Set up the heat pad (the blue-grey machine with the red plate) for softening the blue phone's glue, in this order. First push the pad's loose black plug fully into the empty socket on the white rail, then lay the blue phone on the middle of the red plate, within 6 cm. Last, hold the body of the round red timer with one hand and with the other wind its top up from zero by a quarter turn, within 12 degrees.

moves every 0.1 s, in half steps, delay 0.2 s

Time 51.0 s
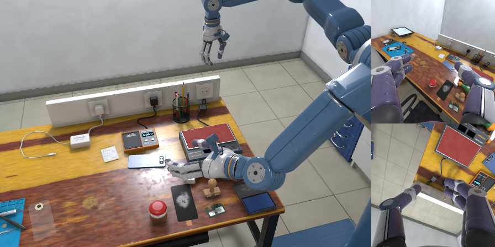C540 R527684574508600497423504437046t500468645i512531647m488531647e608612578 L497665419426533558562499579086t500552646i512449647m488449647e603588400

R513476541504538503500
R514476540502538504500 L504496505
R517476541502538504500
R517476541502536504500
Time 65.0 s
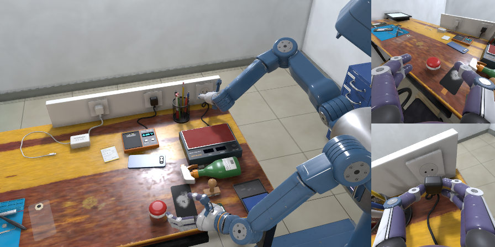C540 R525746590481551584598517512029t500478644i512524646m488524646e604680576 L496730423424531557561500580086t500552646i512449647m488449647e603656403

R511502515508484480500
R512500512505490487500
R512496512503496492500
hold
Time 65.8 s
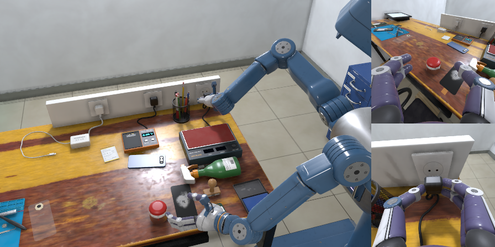C540 R524747591478548585597500525029t500478644i512524646m488524646e604681576 L496730423424531558561500580086t500552646i512449647m488449647e603656403

hold
hold
R514494515502500499500
R513494518t500535481i500468486m500468486
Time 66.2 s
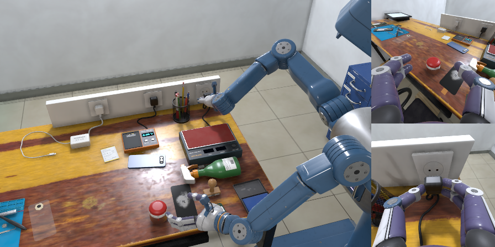C540 R524748590478548585597500525029t500478644i512524646m488524646e604682577 L496730423424531558561500580086t500552646i512449647m488449647e603656403

R511494523504502500500
R511494528
R511494528504500500500
R511492528
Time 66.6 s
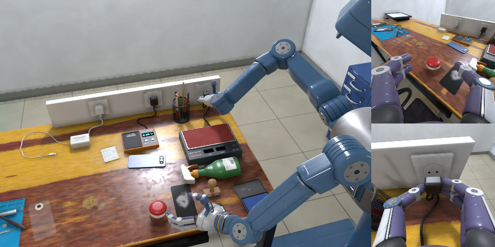C540 R523748593479547586597500524029t500478644i512524646m488524646e603682576 L496730423424531558561500580086t500552646i512449647m488449647e603656403

R513492527
R512492525
R513494523
hold
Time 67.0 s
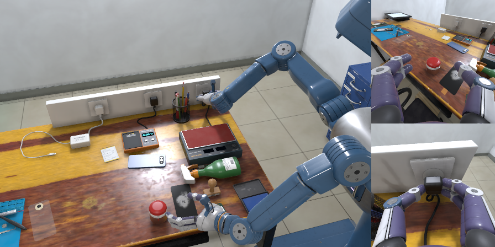C540 R523747596478546586597500525029t500478644i512524646m488524646e605685578 L496730422424531558561500580086t500552646i512449647m488449647e603656403

R514496520
hold
hold
hold
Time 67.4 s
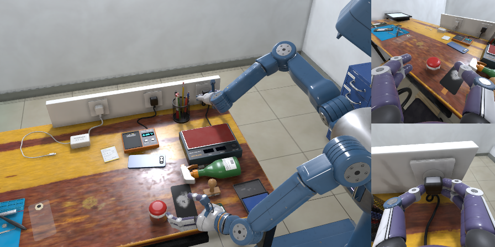C540 R522747596478546586597500524029t500478644i512524646m488524646e605685578 L496730422424531558561500580086t500552646i512449647m488449647e603656403

R514494520
R513494523
R512496530
R512496534
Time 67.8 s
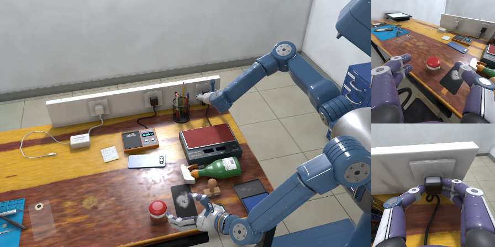C540 R522747597479546586597500524029t500478644i512524646m488524646e605686578 L496730422424531558561500580086t500552646i512449647m488449647e603656403

R512494539503502501500
R510496544t500536480i500469487m500469487 L503498507500500500500
R510496544
R511496541
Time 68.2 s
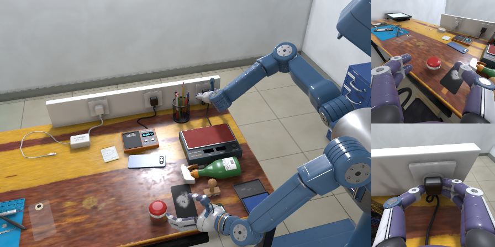C540 R522747599479546586597499524029t500478644i512524646m488524646e606687579 L496730422424531558561500580086t500552646i512449647m488449647e603656403

R512494539
hold
hold
R512494534
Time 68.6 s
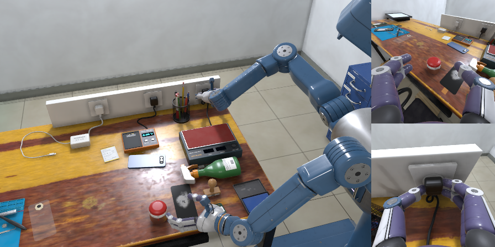C540 R522747599479546586597499524029t500478643i512524646m488524646e606687579 L496730422424531558560500580086t500552646i512449647m488449647e603656403

R514494529
R516494519
R517494512
R519494507
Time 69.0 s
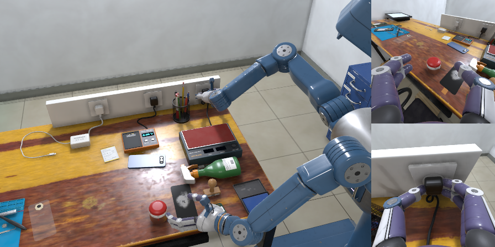C540 R522747599479546586597500524029t500478643i512524646m488524646e606686579 L496730422424531557560500580086t500552646i512449647m488449647e603656403

R519494502500500500500
R519494502
hold
hold
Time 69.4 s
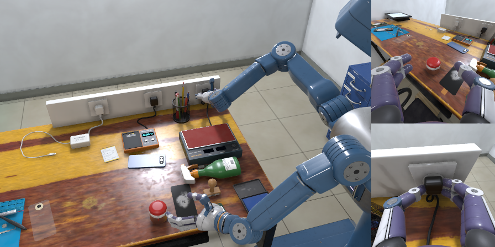C540 R522747599479545587597500524029t500478644i512524646m488524646e605685578 L496730423424531557560500580086t500552646i512449647m488449647e603656403

Rt500519492i500483495m500483495
Rt500500499i500499500m500499500
Rt500498500i500502500m500502500
Rt500497500i500504500m500504500
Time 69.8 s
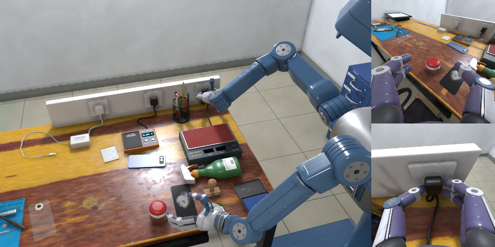C540 R522747599479545587597500524031t500477644i512525646m488525646e605685578 L496730423424531557560500580086t500552646i512449647m488449647e602656403

Rt500493501i500507500m500507500
Rt500491501
Rt500493501
hold
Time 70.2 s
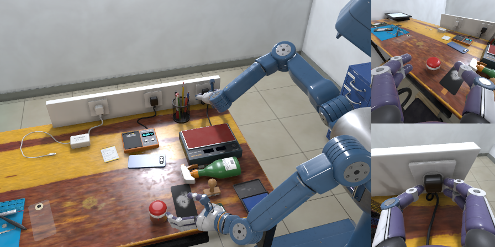C540 R522748598479545587597500524044t500470645i512531647m488531646e605685578 L496730423424531557560500580086t500552646i512449647m488449647e603656403

hold
hold
R517488499
R522482485
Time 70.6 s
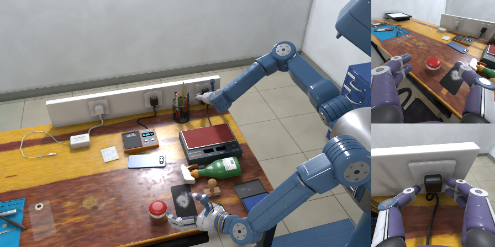C540 R522748598479545587597500524049t500466645i512532647m488532646e605685578 L496730423424531557560500580086t500552646i512449647m488449647e603656403

R526472466498502501500
R528464451495504503500t500494500i500507500m500507500
R529458444488508508500t500482500i500518500m500518500
R528460442481514511500t500481500i500519500m500519500
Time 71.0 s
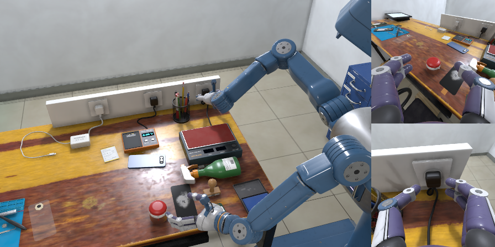C540 R524743590479547586597501523052t500465645i512534647m488534646e603679575 L496730423424531557560500580086t500552646i512449647m488449647e603656403

R528460442476520514500
R527460441474522515500t500494500
R524464442475524516500
R519466442473524517500
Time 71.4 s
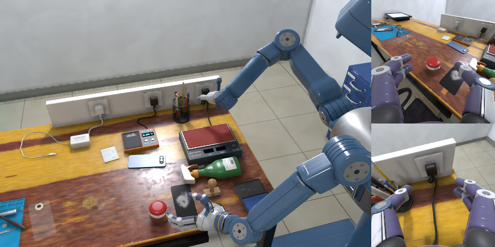C540 R528736576484557580599513510088t500447645i512552647m488552646e602664568 L496730423424531557560500580086t500552646i512449647m488449647e603656403

R510470442474524519500
R502472444474524519500
R491476444474524519500
R481478447474524519500
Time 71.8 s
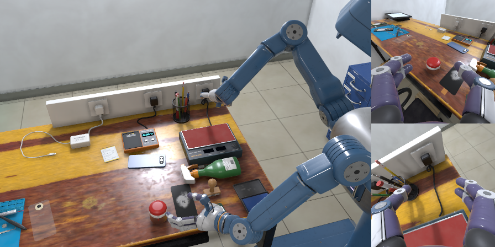C540 R529730562488569571596527490089t500446645i512552647m488552646e603650556 L496730423424531557560500580086t500552646i512449647m488449647e603656403

R472482449475526518500
R466484452475526518500
R460488453475526518500
R454490455474526519500
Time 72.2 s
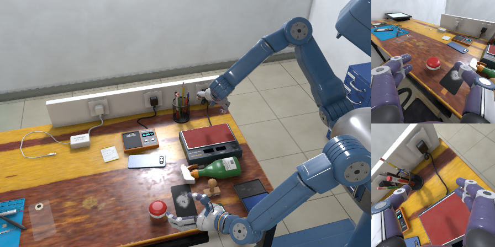C540 R524727551491579561588535468089t500446645i512553647m488552646e600642542 L496730423424531557560500580086t500552646i512449647m488449647e603656403

R451492457475526518500
R450494460475526516500
R449498462475526516500
R447502463474528515500
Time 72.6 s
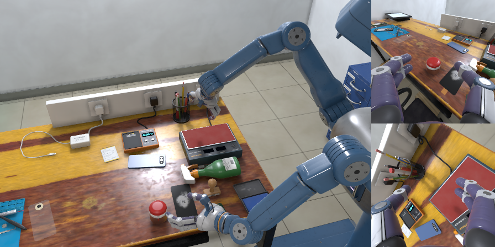C540 R513726541491587549575538446089t500446645i512553647m488552646e594640532 L496730423424531557560500580086t500552646i512449647m488449647e603656403

R448506465476528514500
R448508465476528514500
R451512466476528516500
R449516467477528517500
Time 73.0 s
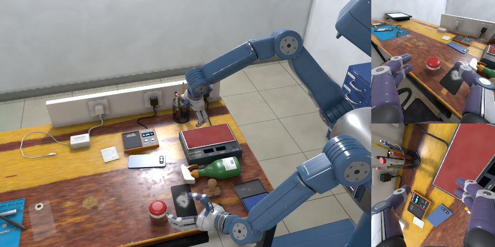C540 R501727533492593535559533426089t500446645i512553647m488552646e586644525 L496730423424531557560500580086t500552646i512449647m488449647e603656403

R449520467477528517500
R447524468477528517500
R448526469480528518500
R447530468480528518500
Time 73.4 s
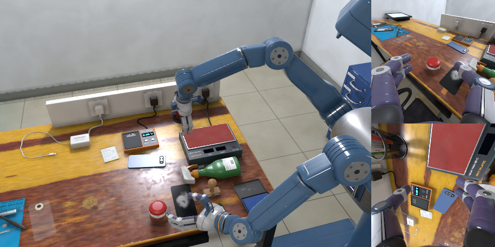C540 R490732525487597522539525411089t500446645i512553647m488552646e579651521 L496730423424531557560500580086t500552646i512449647m488449647e603656403

R448534469480528518500
R448538469478528519500
R450542469478528519500
R452542469477528517500
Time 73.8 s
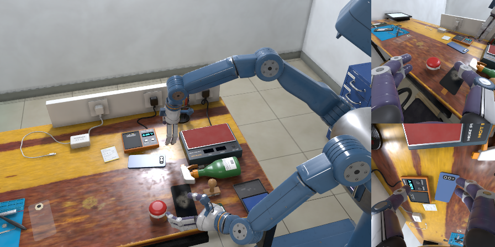C540 R477739517479597511517515403089t500446645i512553647m488552646e572659516 L496730423424531557560500580086t500552646i512449647m488449647e603656403

R456542472479526517500
R464538475480524514500
R475530481484518512500
R489518490489512510500
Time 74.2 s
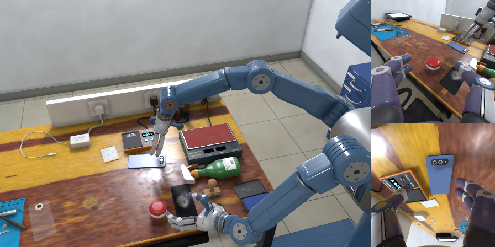C540 R466748510470595502497501400089t500446645i512553647m488552646e566670513 L496730423424531557560500580086t500552646i512449647m488449647e603656403

R501506497
hold
hold
R511498504
